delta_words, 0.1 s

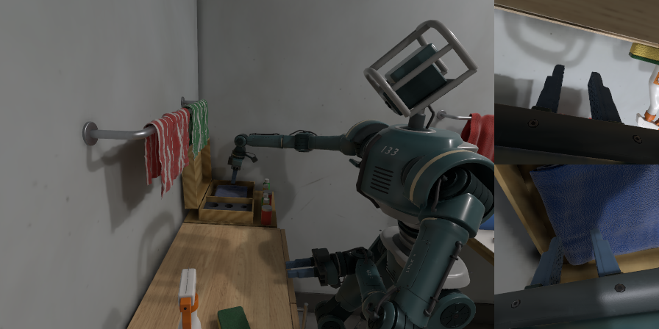R -51 509 1360, -17 99 1, -4 0 -100, 34. L 146 537 704, -99 16 1, -1 0 -100, 30. Base. Camera 585, 1 30 95, 100 -3 0

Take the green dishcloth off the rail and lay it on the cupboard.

R up 26 near 1 tipaway 0 L right 0 B500500500
